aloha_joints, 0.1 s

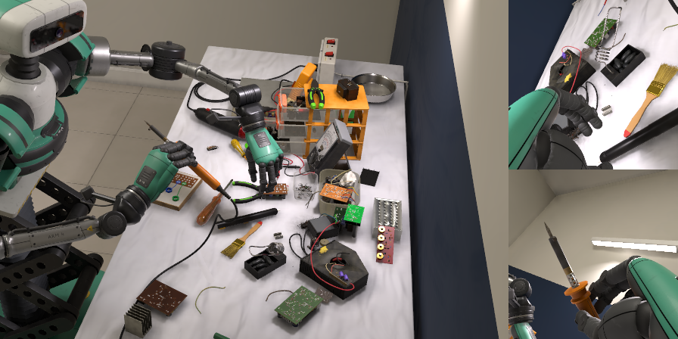R joints 77 90 -72 126 41 33 46, 489 -148 304, 48 81 -34, 17 30 94, 11, tips 23 40 122, 21 69 127, 4 63 128, -12 52 121, -27 57 109. L joints 87 36 -70 84 80 -60 -9, 633 66 101, 2 -2 -100, -61 79 -3, 38, tips 15 -20 125, 24 -74 125, 7 -73 125, -10 -41 66, -21 -39 60. Torso joints 153. Base. Camera 787 -1329 1181, -10 80 -59, 99 15 4
[1.515, 0.625, -1.213, 1.468, 1.394, -1.049, -0.151, 0.40, 0.015, -0.020, 0.125, 0.024, -0.074, 0.125, 0.007, -0.073, 0.125, -0.010, -0.041, 0.066, -0.021, -0.039, 0.060, 1.348, 1.562, -1.248, 2.191, 0.712, 0.577, 0.804, 0.11, 0.023, 0.040, 0.122, 0.021, 0.069, 0.127, 0.004, 0.063, 0.128, -0.012, 0.052, 0.121, -0.027, 0.057, 0.109, 0.153, 0.000, 0.000, 0.000]

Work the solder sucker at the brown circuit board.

[1.523, 0.613, -1.216, 1.456, 1.402, -1.069, -0.168, 0.40, 0.015, -0.020, 0.125, 0.024, -0.074, 0.125, 0.007, -0.073, 0.125, -0.010, -0.041, 0.066, -0.021, -0.039, 0.060, 1.348, 1.562, -1.248, 2.191, 0.712, 0.577, 0.804, 0.00, 0.022, 0.058, 0.114, 0.021, 0.051, 0.122, 0.004, 0.059, 0.126, -0.013, 0.052, 0.120, -0.027, 0.057, 0.109, 0.153, 0.000, 0.000, 0.000]
